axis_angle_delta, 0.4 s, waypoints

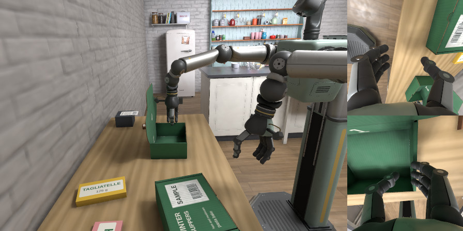R 704 -86 105, 3 0 -100, -7 -100 0, 26, tips 0 -23 145, 23 21 146, 0 21 147, -23 21 146. L 460 398 156, 24 -1 -97, 96 17 24, 72, tips 0 46 145, 23 -44 147, 0 -44 147, -23 -44 147. Base. Camera 734 1044 541, -3 -94 -34, -100 4 -3

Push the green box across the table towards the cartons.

right position: -0.1 0.1 -2.1; rotation: -0.69 -0.06 -0.72 0.2; gripper: 2.6; thumb: 0.0 0.0 0.0; index: 0.0 0.0 0.0; middle: 0.0 0.1 0.0; ring: 0.0 0.0 0.0
left position: -0.1 0.0 0.0; gripper: 7.2; middle: 0.0 0.0 0.0; ring: 0.0 0.0 0.0
base: 0.0 0.0 0.0
